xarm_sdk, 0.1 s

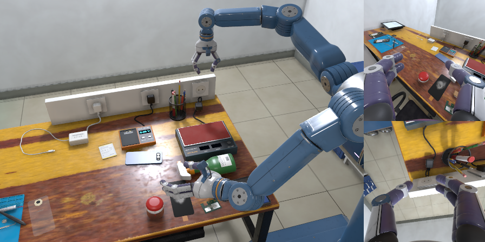R 430 -666 230, 1 3 -100, 99 -14 1, 46, tips 0 -32 145, 12 31 147, -12 31 147. L 713 -46 280, 58 -75 -31, -79 -61 0, 86, tips 0 52 146, 12 -51 147, -12 -51 147. Camera 863 622 1061, -19 -74 -64, -97 25 -1
right.set_servo_cartesian([430.0, -666.2, 230.1, 179.6, -1.9, 82.0])
right.set_gripper_position(311)
right.move_thumb(0.0, -32.2, 145.2)
right.move_index(11.5, 31.0, 146.6)
right.move_middle(-11.5, 31.0, 146.6)
left.set_servo_cartesian([713.2, -46.3, 279.8, -179.2, -71.8, -52.9])
left.set_gripper_position(580)
left.move_thumb(0.0, 52.3, 145.6)
left.move_index(11.5, -50.8, 146.9)
left.move_middle(-11.5, -50.8, 146.9)

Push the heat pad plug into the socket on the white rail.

right.set_servo_cartesian([429.4, -666.4, 207.9, 179.6, -1.9, 82.0])
right.set_gripper_position(314)
right.move_thumb(0.0, -32.2, 145.3)
right.move_index(11.5, 31.4, 146.6)
right.move_middle(-11.5, 31.4, 146.6)
left.set_servo_cartesian([714.2, -46.2, 257.6, -179.3, -71.8, -52.8])
left.set_gripper_position(581)
left.move_thumb(0.0, 52.6, 145.5)
left.move_index(11.5, -51.2, 146.9)
left.move_middle(-11.5, -51.2, 146.9)
